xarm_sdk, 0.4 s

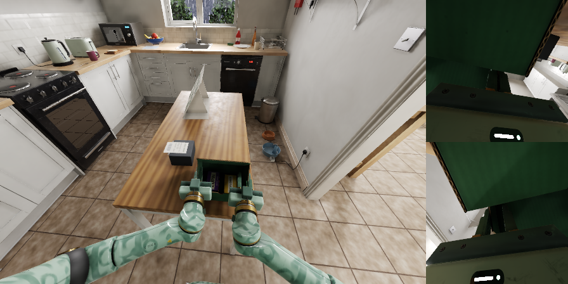R 486 -85 111, 99 -4 -9, 5 100 3, 25. L 501 97 109, 100 4 -9, -4 100 -3, 2. Base. Camera 158 8 596, 73 7 -68, 10 -100 0
right.set_servo_cartesian([486.1, -84.6, 110.5, 163.5, 84.4, 161.0])
right.set_gripper_position(190)
left.set_servo_cartesian([500.5, 96.9, 108.9, -162.4, 84.6, -160.2])
left.set_gripper_position(18)
base.move(0.0, 0.0, 0.0)

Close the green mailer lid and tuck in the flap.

right.set_servo_cartesian([441.4, -90.6, 116.6, 177.0, 83.9, 176.7])
right.set_gripper_position(482)
left.set_servo_cartesian([500.9, 97.2, 107.1, -168.1, 84.4, -165.6])
left.set_gripper_position(3)
